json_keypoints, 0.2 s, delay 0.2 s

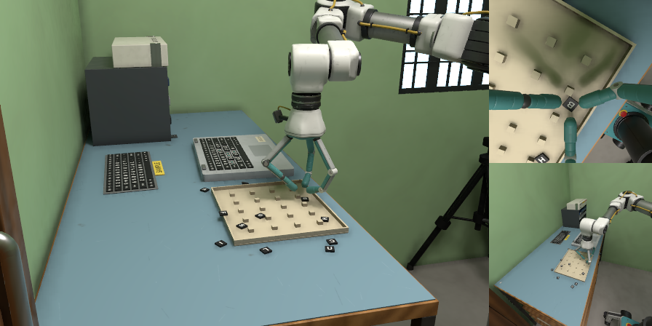R 485 -171 6, 0 0 -100, -100 2 0, 24, tips 0 -19 167, 15 9 167, -16 9 167. Base. Camera 796 733 415, -19 -93 -33, -98 20 0
{"arm": {"points": [485.0, -170.9, 125.6, 506.5, -171.5, 5.6, 462.9, -170.7, 5.7], "thumb": [0.0, -18.5, 167.5], "index": [15.4, 8.9, 167.2], "middle": [-15.8, 9.0, 167.3]}, "base": [0.0, 0.0, 0.000]}

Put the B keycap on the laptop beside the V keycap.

{"arm": {"points": [480.9, -166.7, 103.6, 503.3, -167.3, -16.3, 459.5, -165.2, -16.5], "thumb": [0.0, -18.2, 166.8], "index": [15.5, 9.0, 167.1], "middle": [-15.4, 8.5, 167.1]}}
